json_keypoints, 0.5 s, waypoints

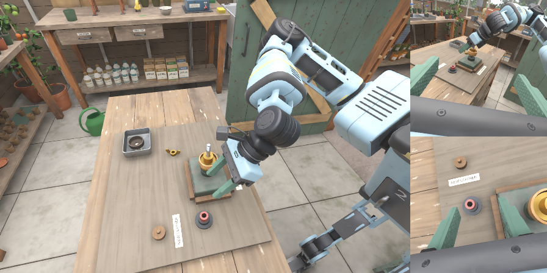R 528 -314 153, 58 -13 -80, -23 -97 -1, 56. L 413 92 293, 15 -99 -7, -99 -15 0, 110. Base. Camera 677 -74 604, -31 -63 -71, -90 44 1
{"right": {"points": [458.0, -297.6, 249.2, 536.9, -276.7, 153.4, 519.1, -350.7, 152.8]}, "left": {"points": [394.2, 210.3, 301.3, 348.4, 82.0, 292.8, 476.9, 102.1, 293.0]}, "base": [0.0, 0.0, 0.000]}

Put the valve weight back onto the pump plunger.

{"right": {"points": [486.4, -285.6, 174.2, 561.5, -253.0, 78.5, 554.3, -328.7, 77.3]}, "left": {"points": [394.3, 210.5, 301.2, 348.5, 82.2, 292.8, 476.9, 102.2, 292.9]}}
